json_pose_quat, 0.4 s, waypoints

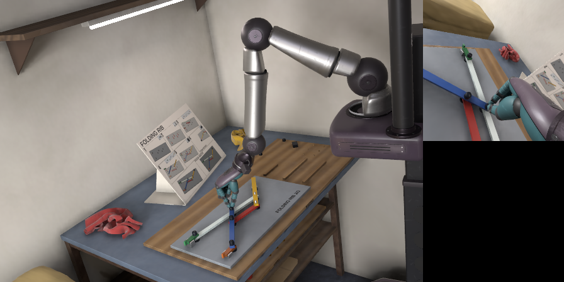R 504 182 831, 0 0 -100, 93 38 0, 0, tips 15 40 125, 16 52 126, 6 43 72, -10 41 64, -21 39 58. Base. Camera -252 1378 1661, 50 -77 -38, -86 -47 -18
{"arm": {"position": [0.504, 0.182, 0.831], "rotation": [0.002, 0.558, 0.830, 0.000], "gripper": 0.000, "thumb": [0.015, 0.040, 0.125], "index": [0.016, 0.052, 0.126], "middle": [0.006, 0.043, 0.072], "ring": [-0.010, 0.041, 0.064], "little": [-0.021, 0.039, 0.058]}, "base": [0.000, 0.000, 0.000]}

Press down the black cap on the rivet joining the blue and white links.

{"arm": {"position": [0.501, 0.182, 0.820], "rotation": [0.000, 0.558, 0.830, 0.002], "thumb": [0.015, 0.044, 0.124], "index": [0.017, 0.048, 0.125], "middle": [0.006, 0.043, 0.071], "little": [-0.021, 0.039, 0.057]}}
